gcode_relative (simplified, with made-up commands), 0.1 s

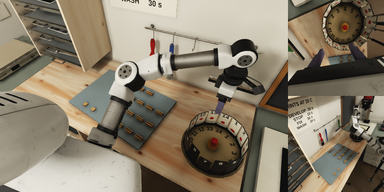R 626 -379 303, 1 0 -100, -96 27 -1, 80. Base. Camera 119 -261 844, 63 25 -74, 31 -95 -5

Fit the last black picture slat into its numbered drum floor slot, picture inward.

G91 G1 X-0.3 Y0.4 Z0.5 A0.0 B0.0 C0.0 S80.8
